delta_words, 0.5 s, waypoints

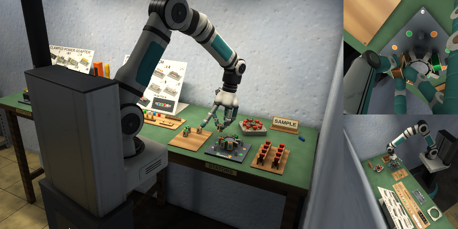R 211 537 1119, -17 98 -12, 76 5 -65, 14, tips 0 -15 146, 99 -32 140, 6 10 145, -12 15 147, -95 -31 143. Base. Camera 644, 0 40 92, 100 0 0

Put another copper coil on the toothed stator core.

R right 96 down 15 near 34 tipnear 2 cw 32 tipleft 2 close 14t500511494i500500500m495497497r510486491l496499497 B500500500
